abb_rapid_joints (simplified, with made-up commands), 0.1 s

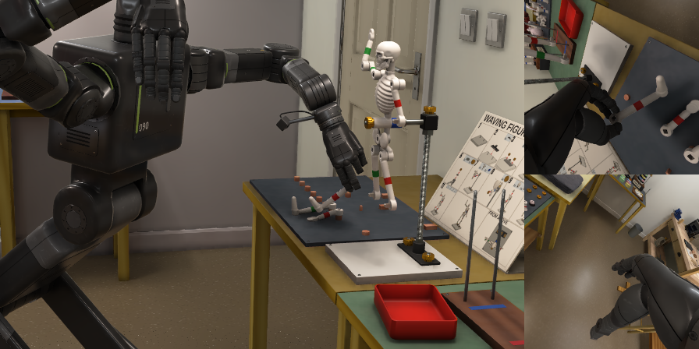R joints 157 67 -113 101 -102 116 -103, 406 -457 428, 0 0 -100, 50 -86 0, 96, tips 15 -12 123, 21 106 124, 4 106 125, -13 107 122, -28 104 102. L joints 92 75 -93 128 61 -62 -10, 431 310 111, 25 48 -84, -52 80 29, 13, tips 16 -34 124, 23 -61 125, 6 -61 125, -10 -43 56, -22 -42 51. Torso joints 225. Base. Camera 1025 -1500 617, -40 88 -25, 91 42 3
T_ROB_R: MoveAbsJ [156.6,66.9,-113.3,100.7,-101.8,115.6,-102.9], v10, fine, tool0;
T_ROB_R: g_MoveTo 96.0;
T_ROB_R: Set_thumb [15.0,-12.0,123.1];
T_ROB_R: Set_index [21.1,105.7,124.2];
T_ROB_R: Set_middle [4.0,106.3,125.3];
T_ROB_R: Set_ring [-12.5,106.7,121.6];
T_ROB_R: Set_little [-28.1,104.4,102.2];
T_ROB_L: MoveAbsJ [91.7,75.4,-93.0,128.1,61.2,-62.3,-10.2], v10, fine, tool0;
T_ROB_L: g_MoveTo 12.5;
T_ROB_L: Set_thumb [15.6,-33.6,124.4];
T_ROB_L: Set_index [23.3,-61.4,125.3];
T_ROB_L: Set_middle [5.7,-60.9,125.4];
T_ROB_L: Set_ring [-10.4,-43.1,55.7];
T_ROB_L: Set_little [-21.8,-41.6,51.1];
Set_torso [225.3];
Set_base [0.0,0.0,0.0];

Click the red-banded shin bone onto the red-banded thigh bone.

T_ROB_R: MoveAbsJ [156.5,66.9,-113.4,100.8,-101.8,115.5,-102.9], v10, fine, tool0;
T_ROB_L: MoveAbsJ [89.9,62.7,-92.8,129.4,49.1,-70.3,-0.6], v600, fine, tool0;
T_ROB_L: g_MoveTo 0.1;
T_ROB_L: Set_thumb [16.3,-49.7,119.2];
T_ROB_L: Set_index [22.0,-53.4,122.8];
T_ROB_L: Set_middle [5.6,-52.0,121.9];
T_ROB_L: Set_ring [-10.6,-43.4,55.4];
T_ROB_L: Set_little [-21.3,-41.1,51.6];
Set_torso [226.1];
Set_base [-0.1,-0.2,0.0];
